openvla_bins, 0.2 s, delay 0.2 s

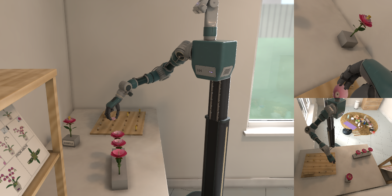R -223 130 1764, 0 96 27, -84 15 -52, 29, tips 15 25 124, 24 69 125, 7 69 125, -10 42 56, -22 42 51. Base. Camera 727, 0 -96 -28

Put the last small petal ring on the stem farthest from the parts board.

134 128 90 129 126 127 39 128 128 128 128 128 128 128 128 128 128 128 128 128 128 128 128 128 128
